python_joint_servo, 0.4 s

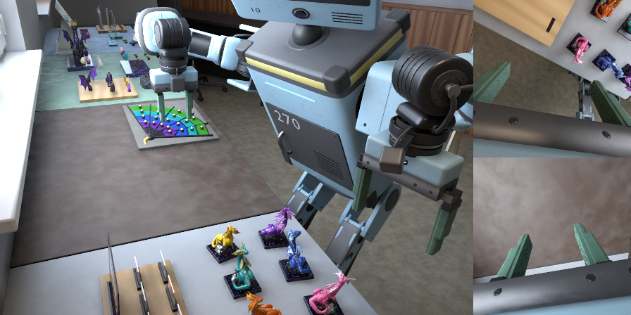R joints 134 54 -84 132 -71 98 5, 364 -212 999, -1 -1 -100, -97 26 0, 59. L joints 34 111 12 118 116 -93 31, 368 429 1050, 0 0 -100, 0 -100 0, 110. Torso joints 370. Base. Camera 834 655 1388, -55 -70 -46, -80 60 3
right.servo_j([2.345, 0.947, -1.468, 2.306, -1.244, 1.703, 0.081])
right.gripper.move(0.059)
left.servo_j([0.591, 1.939, 0.202, 2.066, 2.024, -1.628, 0.533])
left.gripper.move(0.110)
torso.move(0.370)
base.move(0.000, 0.000, 0.000)

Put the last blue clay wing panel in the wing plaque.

right.servo_j([2.350, 0.865, -1.477, 2.268, -1.246, 1.680, 0.125])
left.servo_j([0.594, 1.938, 0.202, 2.066, 2.025, -1.630, 0.533])
torso.move(0.369)
